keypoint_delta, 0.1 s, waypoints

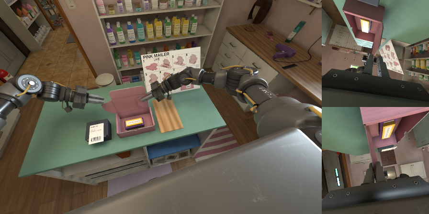R -102 566 467, -87 42 -24, 27 1 -96, 7. L -311 517 415, 80 56 23, -28 0 96, 14. Base. Camera 732, 0 81 58, 100 0 0

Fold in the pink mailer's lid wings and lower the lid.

R500501500502499494498498506 L480519503517477490509477516 B500500500
